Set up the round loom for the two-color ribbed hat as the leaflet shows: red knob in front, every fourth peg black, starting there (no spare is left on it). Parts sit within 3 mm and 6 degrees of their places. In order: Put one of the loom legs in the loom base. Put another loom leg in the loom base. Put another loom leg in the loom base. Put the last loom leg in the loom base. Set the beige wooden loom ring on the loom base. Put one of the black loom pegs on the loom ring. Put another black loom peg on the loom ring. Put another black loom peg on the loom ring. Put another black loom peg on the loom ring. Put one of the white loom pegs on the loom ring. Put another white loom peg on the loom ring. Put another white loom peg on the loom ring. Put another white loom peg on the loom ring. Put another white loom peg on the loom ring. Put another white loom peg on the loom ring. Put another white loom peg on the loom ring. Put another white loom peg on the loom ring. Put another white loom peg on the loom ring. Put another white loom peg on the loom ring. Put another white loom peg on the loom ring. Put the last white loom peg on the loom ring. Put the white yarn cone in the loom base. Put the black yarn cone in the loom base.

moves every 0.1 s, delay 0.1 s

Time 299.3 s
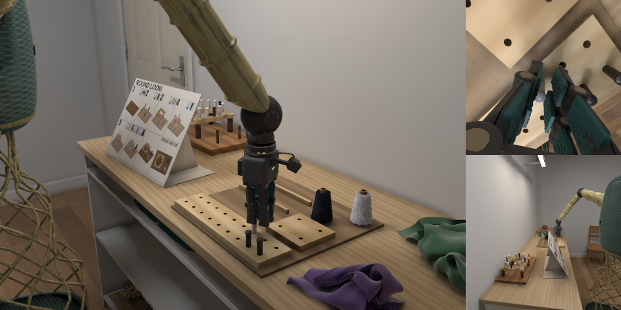C519 R515613472500600500456500410014e445461443

hold
R499493500e497498497
R500486500e494493496
R499478502e492488496
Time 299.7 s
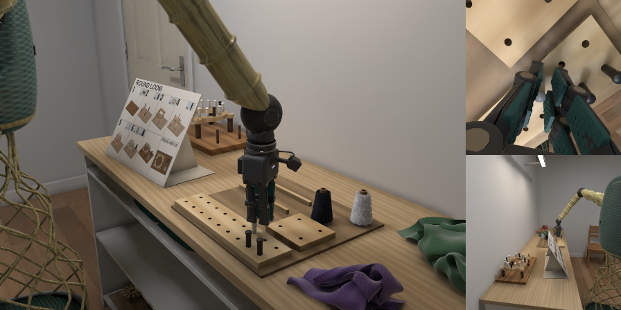C519 R515612471500600500456500410013e445461442

R499472506e491483498
R497466517e492476505
R496463530e495473513
R494472541499501501500e502476522
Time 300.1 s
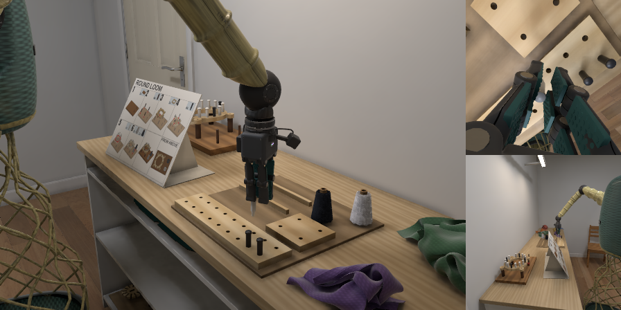C519 R514599476501600501456501410013e441453442

R493484549e510482529
R493491554500502500500e513485534
R493494554e513487535
R493495553501501500500e513490535
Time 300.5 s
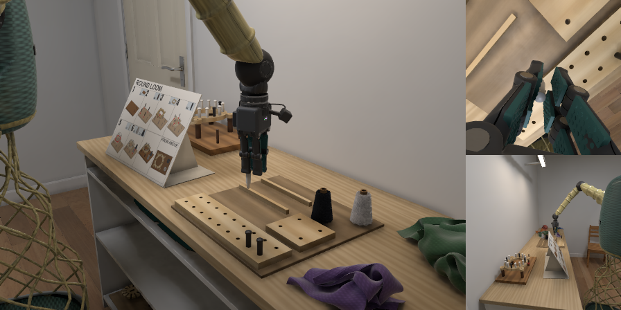C519 R511592498500600499454500411013e444444454

R493494553e512490536
R493494555500501500500e511491538
R493494556500501500500
R493493554501501500500
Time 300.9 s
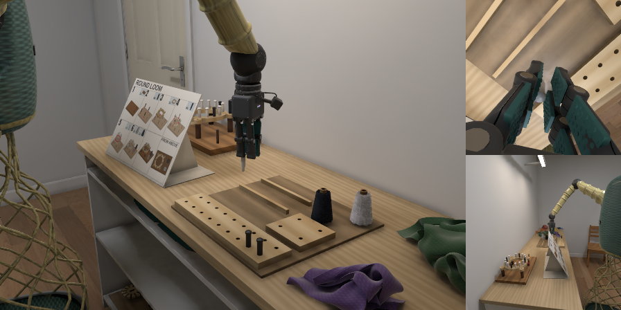C519 R509590521500600499453499412013e450439471

R493494553501502500500e508494537
R493494553e507496537
R493494553e506496538
R493494554500501500500e505497538
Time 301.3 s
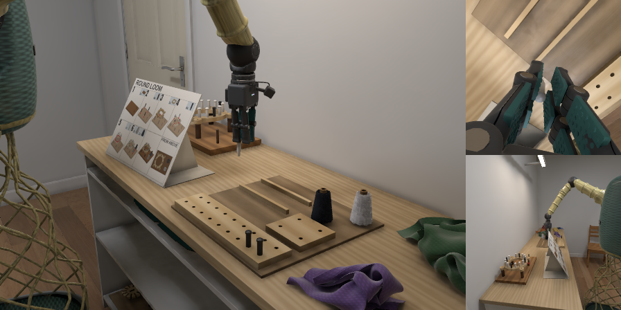C519 R506588545500600500451500413013e454436489

R494494554500502500500e504498539
R493495553
R493495553501501500500
R493494554e501500536
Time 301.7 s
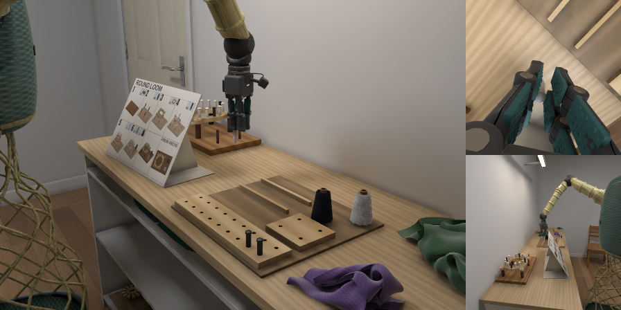C519 R503586568500600499449499414013e456434508

R493494554501501500500e501502535
R493495553e499503537
R494494553500501500500e498504537
R493494554500502500500e498505536
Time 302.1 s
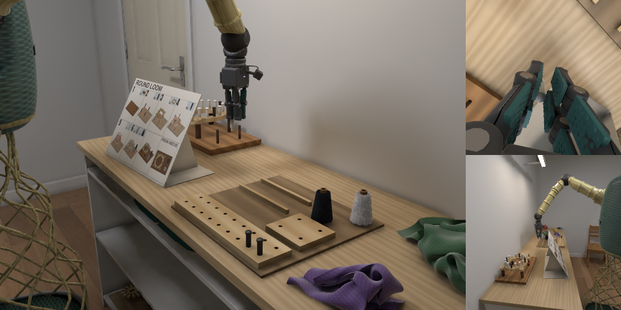C519 R501583592500600500448500414013e456435524

R493494554
R493495553501501500500
R493495553501501500500e495507535
R493495553e495509534
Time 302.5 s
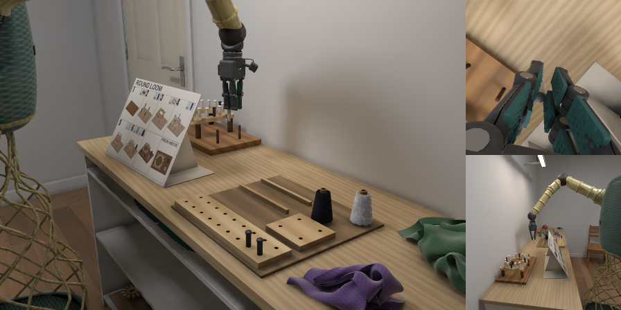C519 R498581616500600500446499416013e455437541

R494494553500501499500e494510535
R493494553500502499500e493510535
R492495554
R493495554501501500500
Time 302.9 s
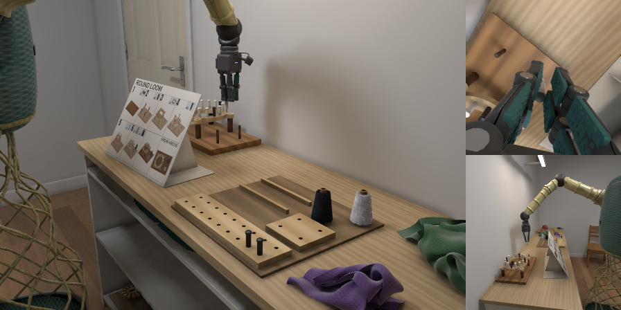C519 R495579639500600499444499417013e452442557

R493495553501501500500e492516534
R494495553e491517533
R494495552501501500500e490519534
R493499552500502500500e489523535
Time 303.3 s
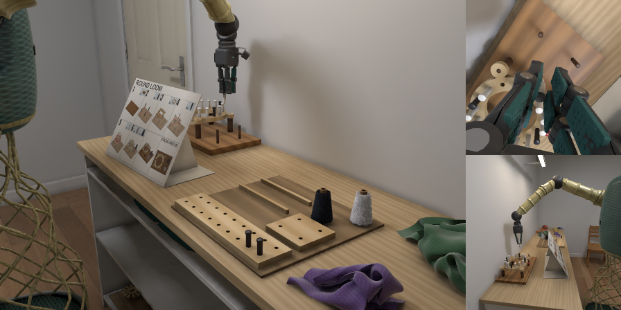C519 R493576663499600500443499418013e449449573

R493504549e490526534
R495511535501501499500
R498514518
R500510506
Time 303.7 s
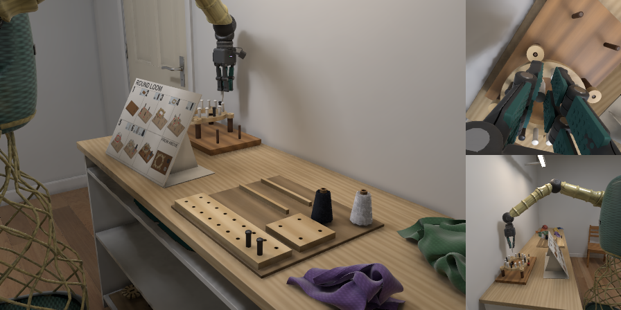C519 R490579681500600499442499419013e445459587

hold
hold
hold
hold
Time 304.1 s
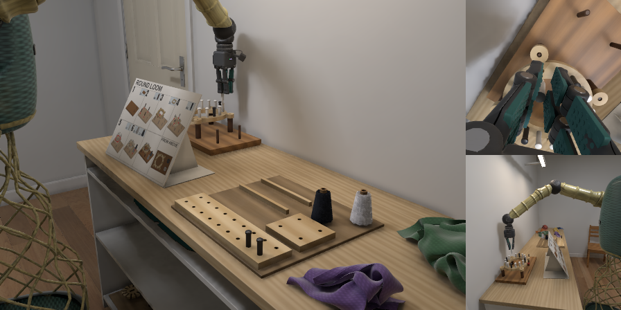C519 R490581682500600500442500419013e445462589

hold
R501500498
R502500498
R501500499
hold
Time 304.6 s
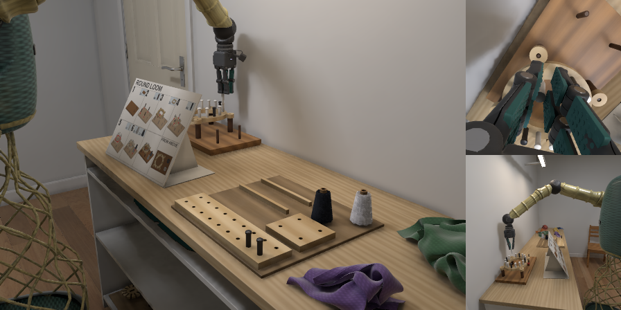C519 R491581681500600500442500419013e445461588

hold
hold
R499510500
R499520501
R499524502
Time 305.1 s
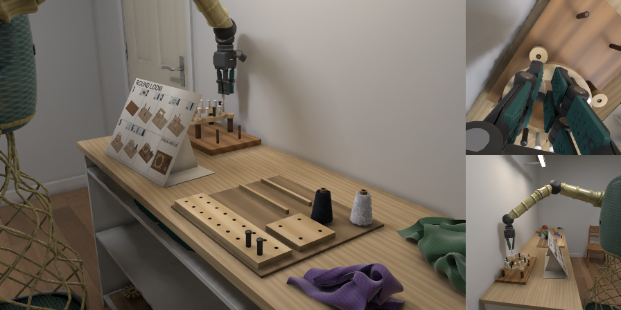C519 R491582681500600500442500419013e445462589

R500520502
R500514500
R499510499
R499508500e503507499
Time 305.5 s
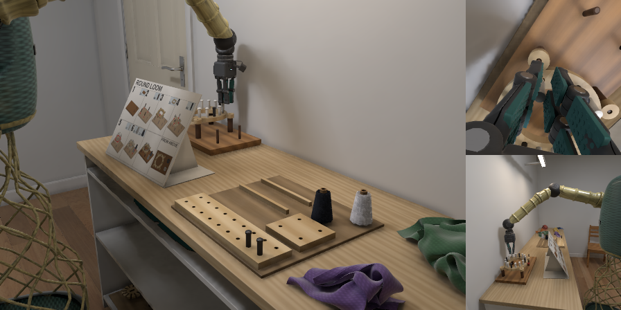C519 R491591682500600500442500419013e445468591

R500508501
hold
hold
hold
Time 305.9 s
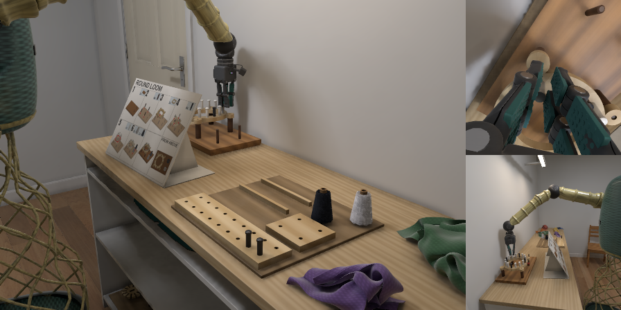C519 R491594682500600500442500419013e446471591

hold
hold
R500500500500500500510
R500500500500500500504
R500495499
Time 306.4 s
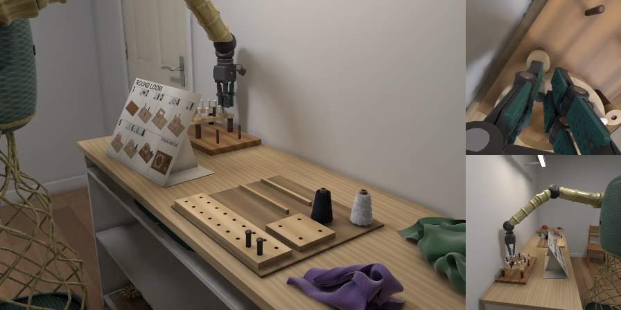C519 R491594682500600500442500419015e446471591

R500485499
R504479490
R512481474
R519488460500500500540
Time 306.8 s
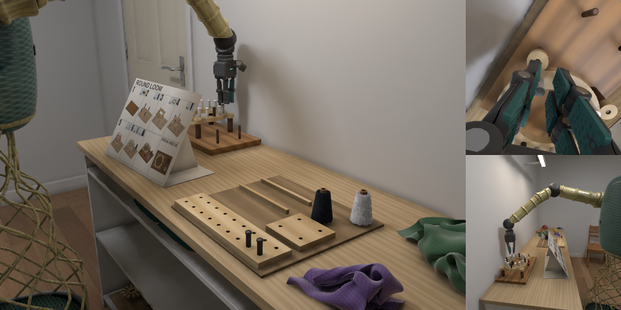C519 R491589680500600500442500419018e446466589

R522496453e517485466
R522502451e518490465
R523503451e516491466
R523502451e515492467
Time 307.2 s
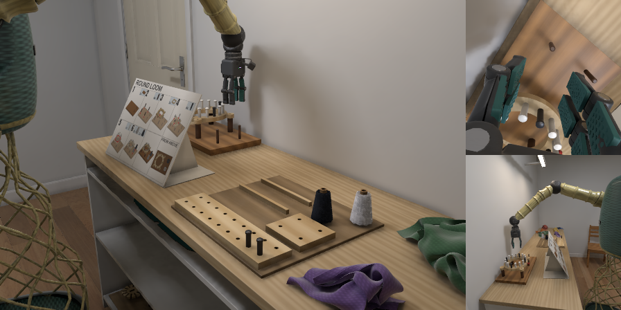C519 R500587661500600501442501419058e452459575

R523502450e514493465
R523502450e513495466
R523503450e512496466
R523503451e511497466
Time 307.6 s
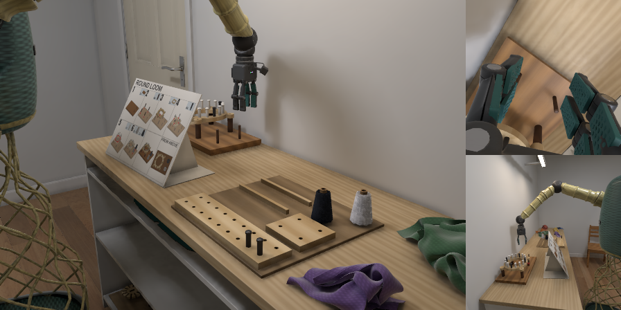C519 R510588639500600501442501419058e458455559

R523502451e511498466
R523503451e510499466
R523502451e509500466
R522503451e508502466
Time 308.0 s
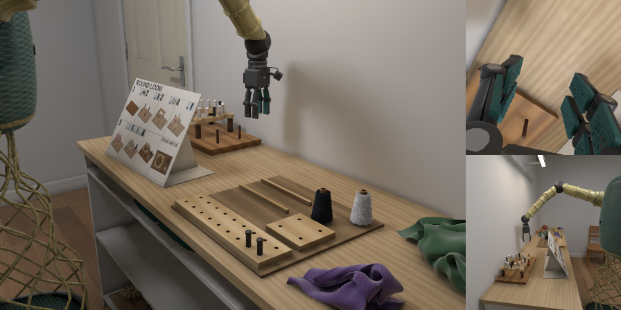C519 R521589617500600501442501419058e463454544

R523502451e507502467
R523502452e507504467
R523502452e506505467
R522503451e505505468
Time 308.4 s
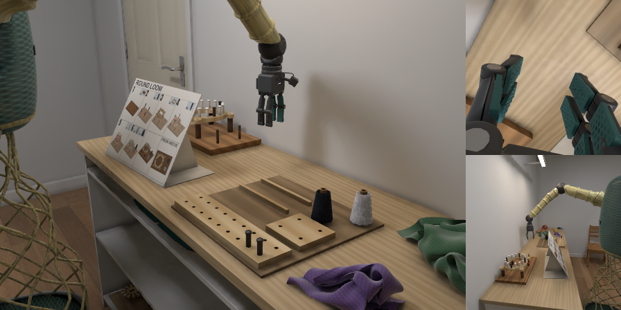C519 R531590595500600501442500419057e466455528

R523503450e505507467
R523502451e504508468
R523502451e503508469
R523502451e503509470
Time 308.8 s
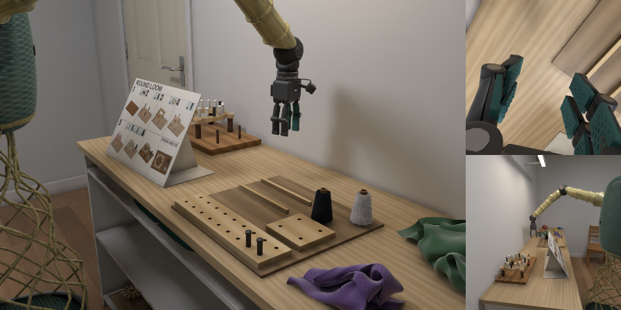C519 R540591573500600501442500419057e468458514

R522503451e502510471
R522503451e502512472
R523503451e501513473
R523502451e501514474
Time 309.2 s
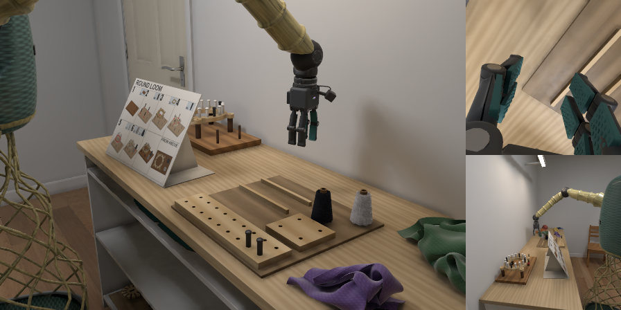C519 R550593551500600501442500419057e468463500

R523502451e501515476
R523502451e501516478
R523502452e501517480
R522502453e501518481
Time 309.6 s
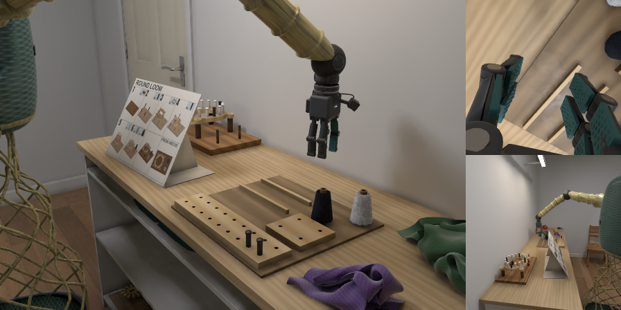C519 R561594529500600501442500419057e468470489

R521503454e501518485
R520502457e501518487
R518501462e501518489
R515501466e501516492
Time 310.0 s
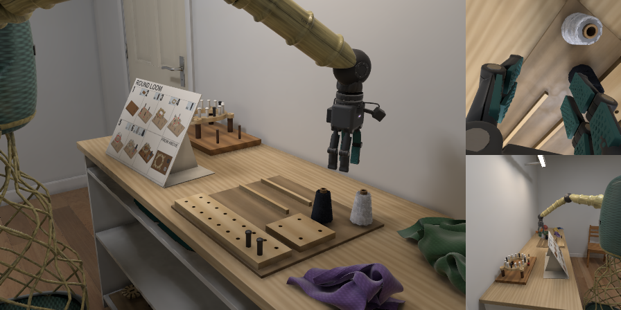C519 R570595509499600501442500419057e469478482

R513502471e501516494
R511502476e501514496
R508504481e501513497
R506506488
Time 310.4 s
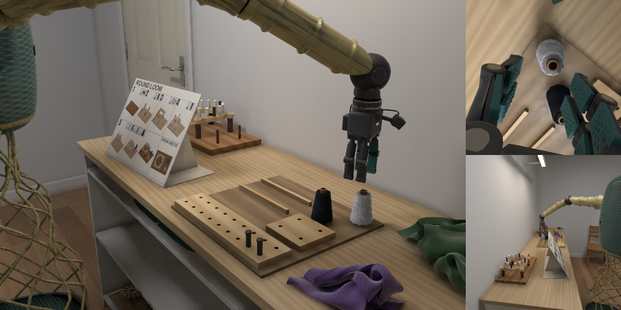C519 R576596495500600501442500419057e469485479

R503507494
R501504498
hold
hold
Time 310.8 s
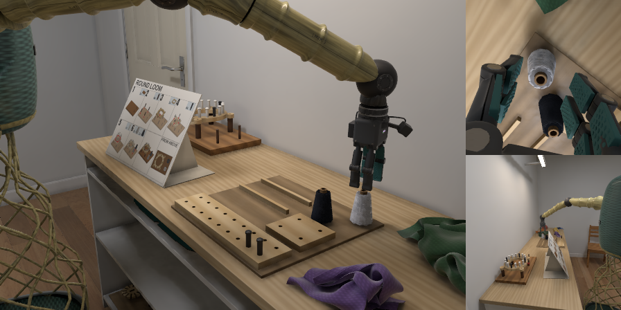C519 R578599492500600501442500419057e470490479

hold
hold
hold
R498499501
hold
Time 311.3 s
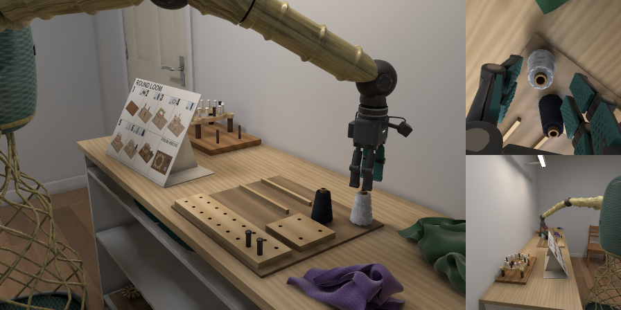C519 R578599492500600500442500419058e470489479

hold
hold
R499507503
R498515505
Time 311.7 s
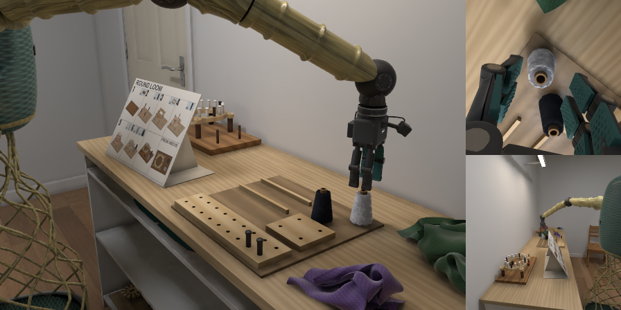C519 R578599492500600500442500419057e470489479

R498521504
R499522501
R500521501
R500516501
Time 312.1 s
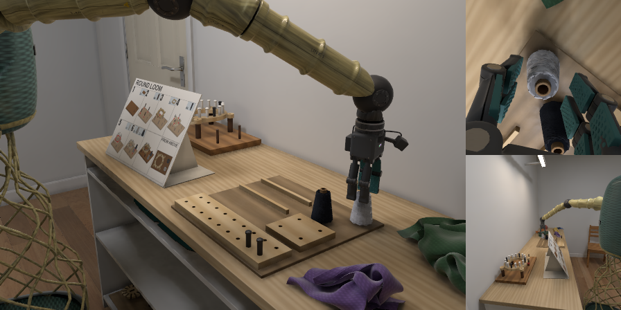C519 R577609493500600500442500419058e471494481

R499508501
hold
hold
R499499500499500500471
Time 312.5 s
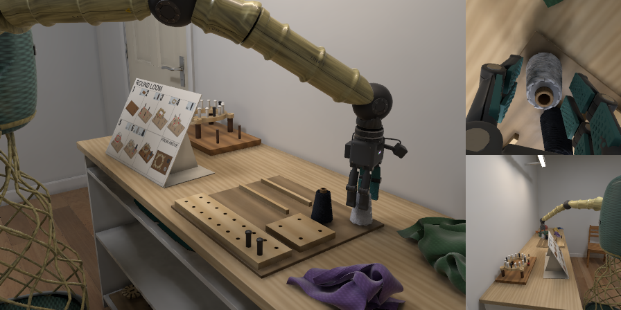C519 R577612493500600501442500419058e471498482

hold
hold
hold
hold
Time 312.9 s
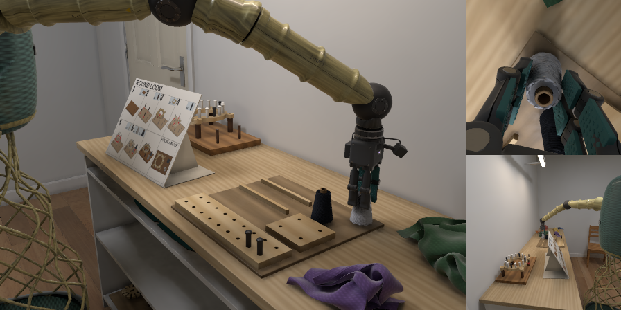C519 R577612493500600500442500419037e471498483

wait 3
R499489502
R496480507
R487477521e496471494
R477480536500500500500
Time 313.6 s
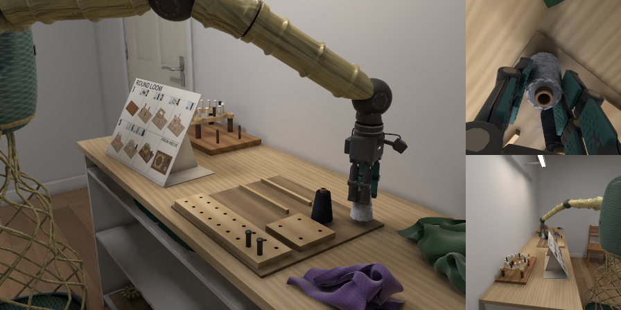C519 R577608494500600500442500419037e471493482

R473484545
R472489546
R471491546e497473510
R470491547e497475511
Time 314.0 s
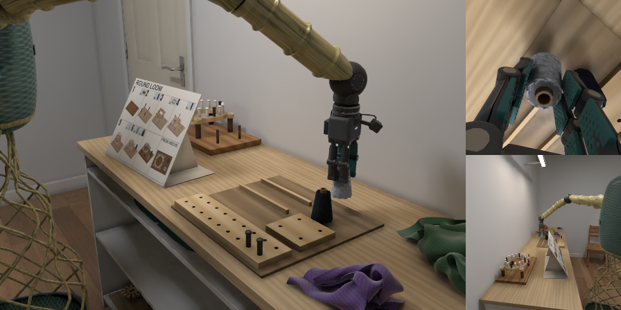C519 R566602512501600500442500419037e469478483

R471491547e498477516
R471491548e498478519
R471491548e498479521
R471491549e498480523
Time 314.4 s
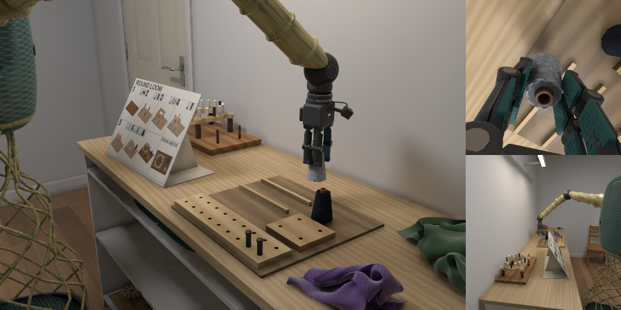C519 R554598532500600500442500419037e468467489

R471491548
R471491548
R471491547e496483526
R472491547e496485526
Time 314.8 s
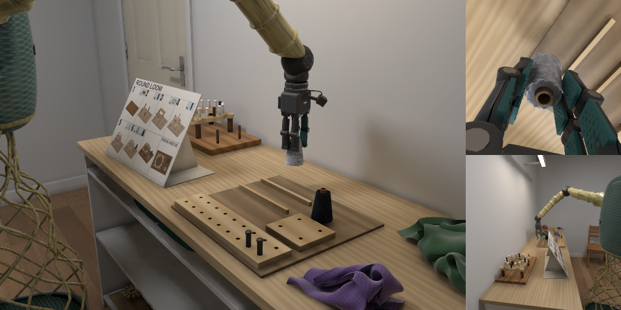C519 R541595553500600500442500419037e467458501

R471491547e495485527
R471491547
R471492547
R472491547e493488531
